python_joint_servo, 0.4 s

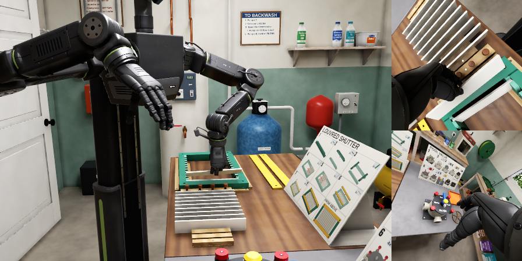R joints 121 105 -105 123 -100 72 -161, 401 -440 413, 0 0 -100, 100 0 0, 81, tips 13 -10 103, 18 89 104, 3 90 105, -11 90 102, -24 88 86. L joints 66 42 -120 127 46 -70 42, 237 157 100, -35 53 -77, -43 64 64, 0, tips 13 -34 104, 20 -46 105, 5 -46 105, -8 -35 48, -18 -34 43. Torso joints 901. Base. Camera 820 -969 539, -49 84 -21, 86 50 -2
right.servo_j([2.114, 1.836, -1.838, 2.141, -1.752, 1.250, -2.810])
right.gripper.move(0.081)
right.move_thumb(0.013, -0.010, 0.103)
right.move_index(0.018, 0.089, 0.104)
right.move_middle(0.003, 0.090, 0.105)
right.move_ring(-0.011, 0.090, 0.102)
right.move_little(-0.024, 0.088, 0.086)
left.servo_j([1.148, 0.731, -2.099, 2.212, 0.805, -1.216, 0.737])
left.gripper.move(0.000)
left.move_thumb(0.013, -0.034, 0.104)
left.move_index(0.020, -0.046, 0.105)
left.move_middle(0.005, -0.046, 0.105)
left.move_ring(-0.008, -0.035, 0.048)
left.move_little(-0.018, -0.034, 0.043)
torso.move(0.901)
base.move(0.000, 0.000, 0.000)

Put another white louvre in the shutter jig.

right.servo_j([2.113, 1.834, -1.840, 2.139, -1.752, 1.249, -2.811])
left.servo_j([1.102, 0.836, -2.170, 2.216, 0.721, -1.181, 0.697])
left.move_thumb(0.019, -0.071, 0.078)
left.move_index(0.015, -0.025, 0.093)
left.move_middle(0.004, -0.026, 0.092)
